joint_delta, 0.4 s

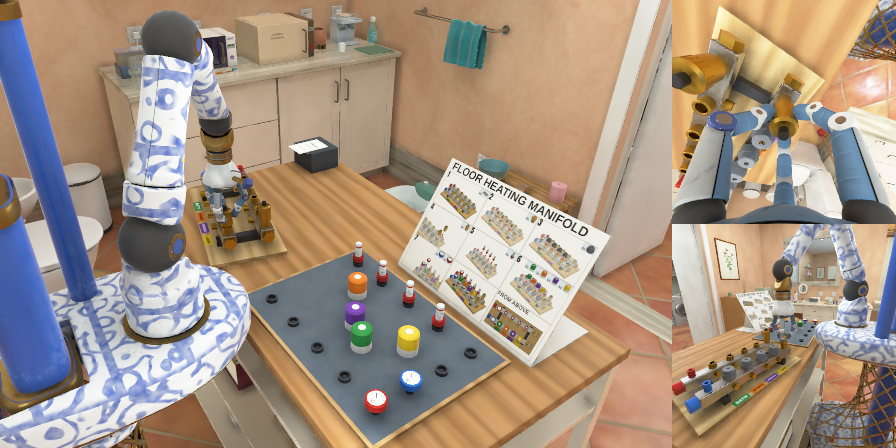R joints -37 20 15 121 -7 40 -112, 303 297 123, 0 1 -100, -98 18 0, 26, tips 0 -20 146, 17 10 146, -19 11 146. Torso joints 593. Base. Camera -97 -818 801, 47 71 -52, 84 -54 1

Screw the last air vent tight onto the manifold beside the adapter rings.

R416498406499550497940485t500512495i486491493m515489492 B500500500
